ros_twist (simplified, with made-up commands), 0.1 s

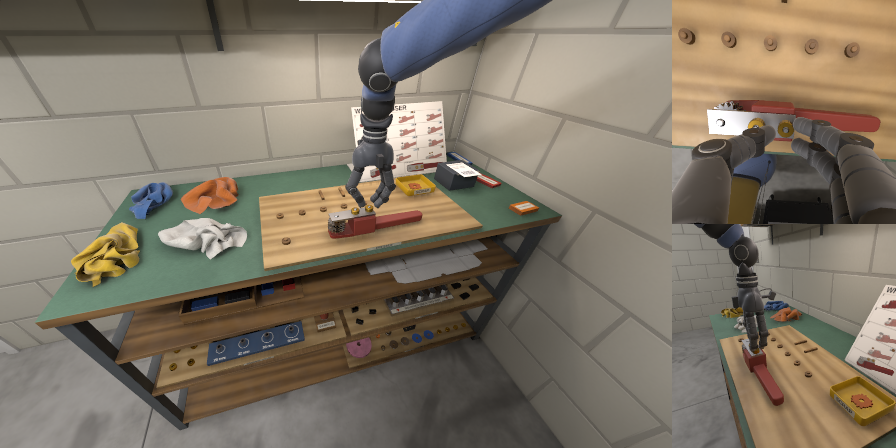R 765 -187 116, 1 0 -100, 16 -99 0, 21, tips 0 -22 177, 15 21 178, -15 21 178. Camera 142 -15 511, 79 -9 -60, -12 -99 0

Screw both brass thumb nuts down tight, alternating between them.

twist: {linear: {x: -0.005, y: -0.003, z: -0.026}, angular: {x: 0.01, y: 0.01, z: 1.76}}
gripper: {position: 0.021}
thumb: {thumb_x: 0.000, thumb_y: 0.000, thumb_z: 0.000}
index: {index_x: 0.000, index_y: 0.000, index_z: 0.000}
middle: {middle_x: 0.000, middle_y: 0.000, middle_z: 0.000}
